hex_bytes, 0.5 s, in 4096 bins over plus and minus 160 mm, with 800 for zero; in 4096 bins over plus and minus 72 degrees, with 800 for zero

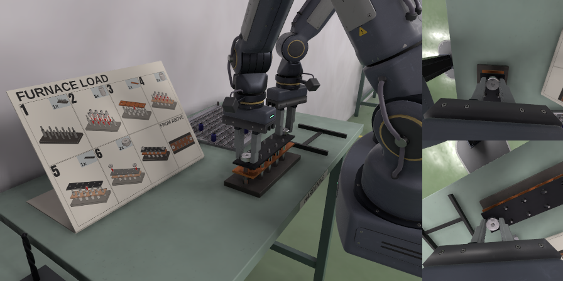R 202 328 856, 0 100 0, -83 0 -57, 29. L 82 329 689, 0 100 0, -80 0 60, 29. Base. Camera 418, 0 39 92, 100 1 0

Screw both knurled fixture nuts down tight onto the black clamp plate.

80180580280B7FBE9DFFF800804802805807E26FFF800800800
